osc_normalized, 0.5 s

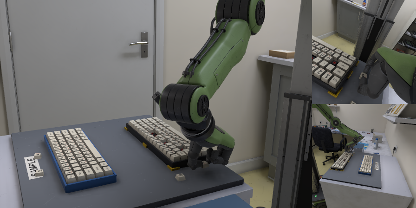R 390 -149 25, -14 -24 -96, -93 35 4, 5, tips 18 31 106, 18 58 108, 7 44 68, -10 42 61. Base. Camera 995 185 364, -76 -59 -28, -62 78 1

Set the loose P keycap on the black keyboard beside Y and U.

[0.006, -0.004, 0.072, -0.038, 0.051, -0.037, 0.93, 0.000, 0.000, 0.000, 0.000, 0.000, 0.000, 0.000, 0.000, 0.000, 0.000, 0.000, 0.000, 0.000, 0.000, 0.000]
